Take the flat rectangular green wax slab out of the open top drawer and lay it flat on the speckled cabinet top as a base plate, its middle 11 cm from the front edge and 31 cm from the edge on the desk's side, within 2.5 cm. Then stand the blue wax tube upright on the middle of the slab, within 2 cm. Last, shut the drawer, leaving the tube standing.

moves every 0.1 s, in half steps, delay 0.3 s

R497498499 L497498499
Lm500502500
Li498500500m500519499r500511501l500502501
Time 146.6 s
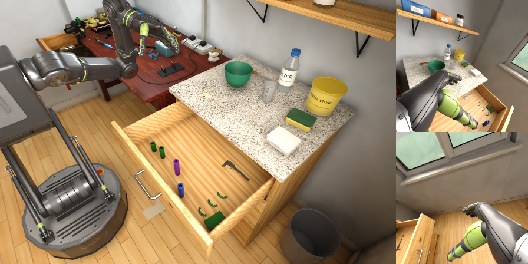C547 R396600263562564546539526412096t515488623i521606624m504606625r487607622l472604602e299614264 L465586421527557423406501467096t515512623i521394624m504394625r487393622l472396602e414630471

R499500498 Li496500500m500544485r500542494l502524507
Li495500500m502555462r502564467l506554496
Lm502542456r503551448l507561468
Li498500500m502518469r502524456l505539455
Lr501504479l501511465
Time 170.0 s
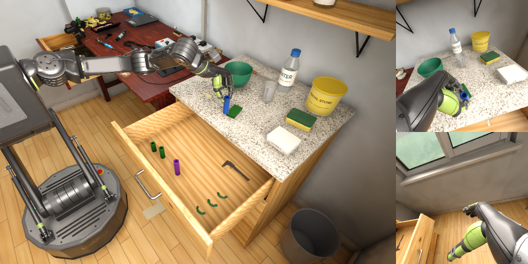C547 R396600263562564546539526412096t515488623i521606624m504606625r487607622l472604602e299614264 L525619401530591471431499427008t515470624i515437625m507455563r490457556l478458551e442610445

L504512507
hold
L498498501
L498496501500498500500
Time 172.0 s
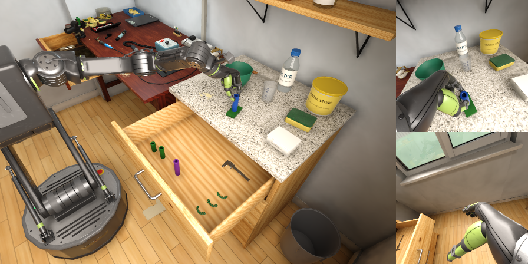C547 R396600263562564546539526412096t515488623i521606624m504606625r487607622l472604602e299614264 L533624409532591473436500423008t515470624i515437625m507455563r490457556l478458551e443611443

Lt500501500i500499500
Lt500503500i500497500
Lt500505500i500496500
Lt500511500i500489500m500500502r500501502l500501501
Lt500509500m500502507r500502506l501502505
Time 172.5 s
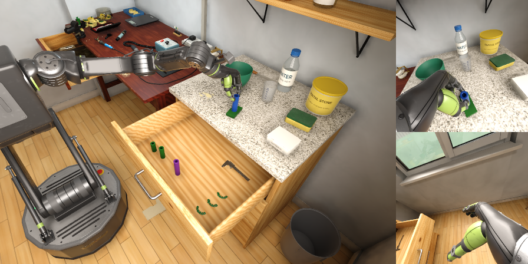C547 R396600263562564546539526412096t515488623i521606624m504606625r487607622l472604602e299614264 L533624409532591473436500423009t515470624i515436625m507455563r490457556l478458551e443611443

Lm500501508r500502504l500501504
Lm500501507r500503504l500500504
Lm500500505r500502504l500501504
Lt500501501l501501504
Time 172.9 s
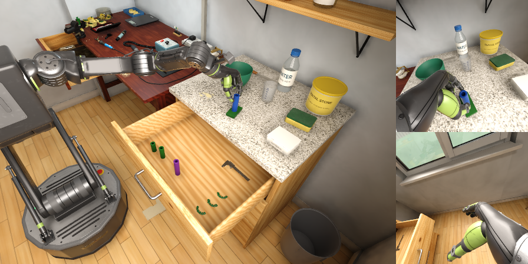C547 R396600263562564546539526412096t515488623i521606624m504606625r487607622l472604602e299614264 L533624409532591473436500423023t515479624i515427625m507456565r490458558l478459552e443611443

L496488501l501501503
L493474504m500500501r500500502
L488450502
L482426495502500499500r500499501
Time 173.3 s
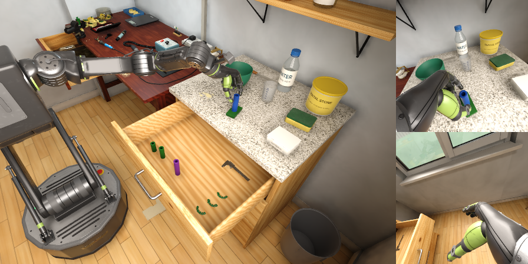C547 R396600263562564546539526412096t515488623i521606624m504606625r487607622l472604602e299614264 L533624409532591473436500423026t515482624i515425625m507457573r490461563l478461558e443611443

L476438464509498495500r500499501
L472468423518496490500
L472498398524494488500
L473516389527494487500
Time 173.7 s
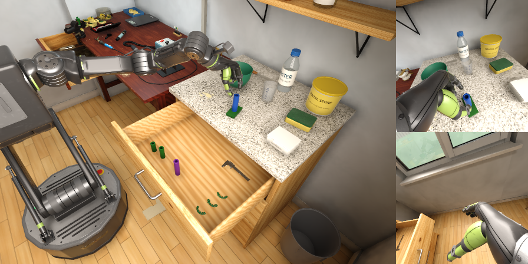C547 R396600263562564546539526412096t515488623i521606624m504606625r487607622l472604602e299614264 L531614409532591473436500423026t515482625i515425625m507457574r490460565l479461559e444609441

L473526389529494487500
L474526391527496487500
L475526393524498488500e503512411
L473526393522498491500e497508411
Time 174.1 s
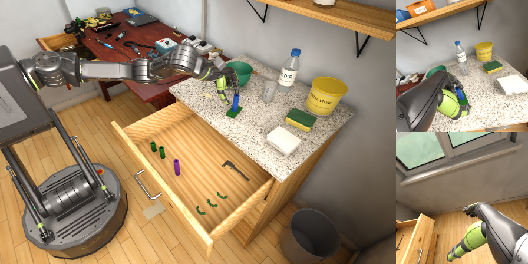C547 R396600263562564546539526412096t515488623i521606624m504606625r487607622l472604602e299614264 L526612390541591490440518422026t515482625i515424625m507457574r490460566l479461559e448612426

L469526394520500491500e492508408
L464526394518502492500e486508408
L459526397517504495500e481506412
L456526401516504497500
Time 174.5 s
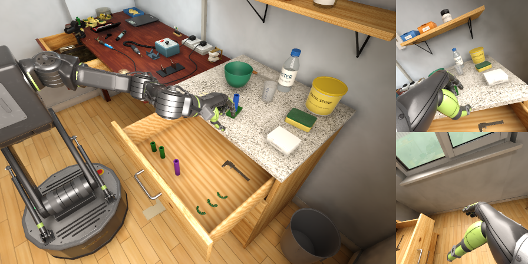C547 R396600263562564546539526412096t515488623i521606624m504606625r487607622l472604602e299614264 L521618367549587508444538426026t515482625i515424625m507457574r490460566l479461559e448615407

L451526404512506498500
L445528406510508499500
L440528410509508501500
L437526413508510504500
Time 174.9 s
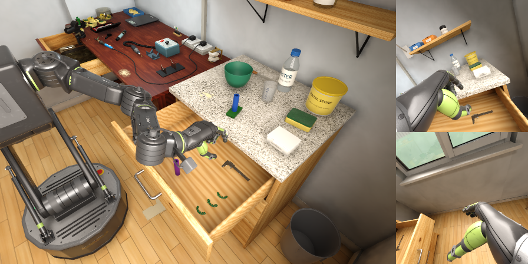C547 R396600263562564546539526412096t515488623i521606624m504606625r487607622l472604602e299614264 L513623344553583519445550433026t515482625i515424625m507457574r490460566l479461559e444617387

L432524419506512505500
L427524422504512505500e462502447
L425526427502514508500
L425528427501516510500
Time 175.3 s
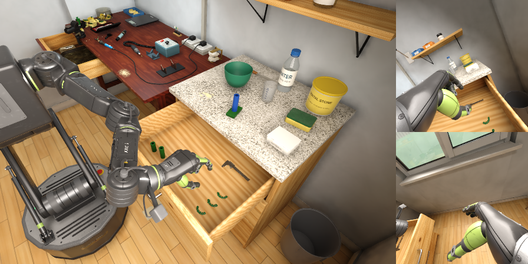C547 R396600263562564546539526412096t515488623i521606624m504606625r487607622l472604602e299614264 L500629324554582521441555441026t515482625i515424625m507457574r490460566l479461559e436619371

L433544435499516511500
L445564444498516513500
L465584467496518514500
L486596490495518512500
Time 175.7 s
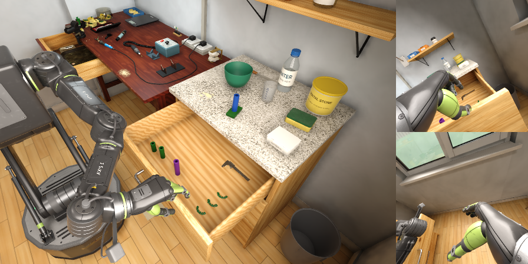C547 R396600263562564546539526412096t515488623i521606624m504606625r487607622l472604602e299614264 L484636307552584518432553449026t515482625i515424625m507457574r490460566l479461559e428620361

L502594506495512510500
L505578509
L502556508499502503500e495518506
L499536504
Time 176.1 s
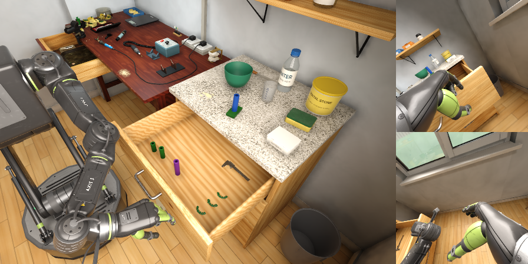C547 R396600263562563546539526412096t515488623i521606624m504606625r487607622l472604602e299614264 L476653298546588510422545458026t515482625i515424625m507457574r490460566l479461559e422629359

L501516504
hold
hold
L507496508
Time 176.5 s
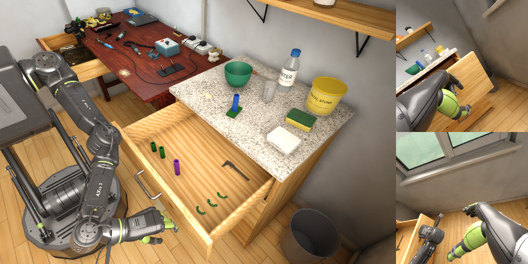C547 R396600263562563546539526412096t515488623i521606624m504606625r487607622l472604602e299614264 L476667299543590508419543459026t515482625i515424625m507457574r490460566l479461559e422634362

L515496514
L521498521
L524498522
L526498523
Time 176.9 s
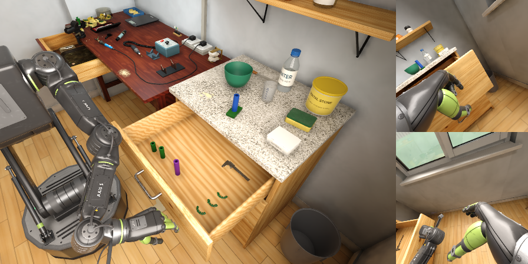C547 R396600263562563546539526412096t515488623i521606624m504606625r487607622l472604602e299614264 L477668300543590508419543459026t515482625i515424625m507457574r490460566l479461559e422634362

L527498527
L539500538
L550500547i499496501
R501498504 L562500556i499494501
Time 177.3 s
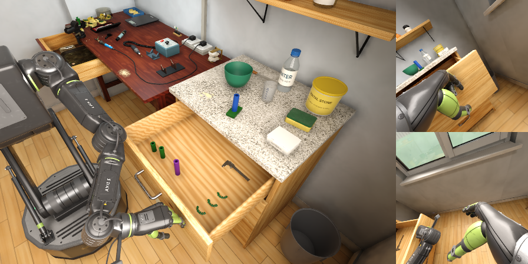C547 R396600263562563546539526412096t515488623i521606624m504606625r487607622l472604602e299614264 L482668303543590508419542459025t515482625i516428625m507457574r490460566l479461559e425635366

L570500562i499494501
L577500570i499493500e535492552
L582498575i499493500e534488554
L585498576e528488550
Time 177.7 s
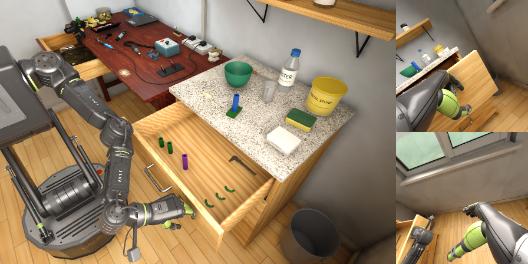C547 R396600263562563546539526412096t515488623i521606624m504606625r487607622l472604602e299614264 L491668311543590508419543460025t515482625i516428625m507457574r490460566l479461559e430635373

L585498576i498492500
L582496575
R501498502 L580496573
L574496569499500498500i499493500
